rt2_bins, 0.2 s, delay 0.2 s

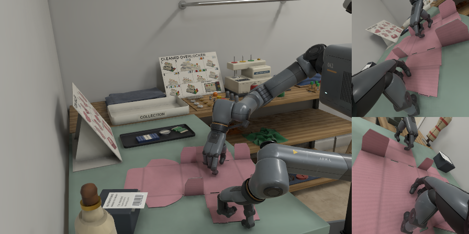R 603 35 8, -6 -10 -99, 65 75 -12, 31, tips 17 13 110, 27 78 111, 6 44 75, -13 40 67. L 631 320 3, 5 -6 -100, -57 82 -8, 32, tips 17 -13 109, 27 -79 111, 6 -44 75, -13 -40 67. Base. Camera 864 1033 581, -11 -94 -33, -99 13 -5

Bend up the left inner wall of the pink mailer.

0 128 128 128 128 128 128 161 128 128 128 128 129 128 128 128 128 128 128 128 128 124 128 127 128 128 168 128 128 128 128 128 128 128 128 128 128 128 128 128 128 128
